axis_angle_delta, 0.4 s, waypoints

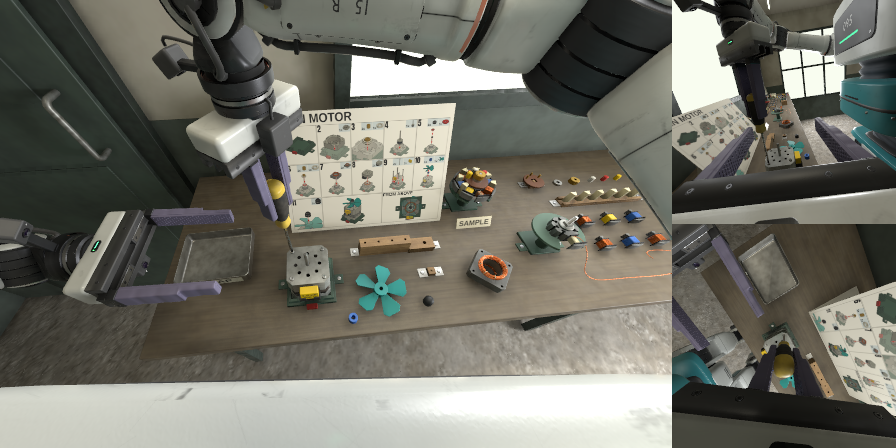R 402 91 1055, 0 0 -100, 84 -54 0, 28. L 329 174 1038, 8 -100 -5, -100 -8 0, 112. Base. Head -1 54. Camera 143 -1 1353, 59 -1 -81, -2 -100 0

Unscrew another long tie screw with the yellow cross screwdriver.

right position: 0.0 0.0 0.1; rotation: 0.00 0.00 -1.00 3.9; gripper: 0.0
left position: 0.1 0.0 0.0; rotation: -0.44 -0.04 -0.90 0.1
base: 0.0 0.0 0.0
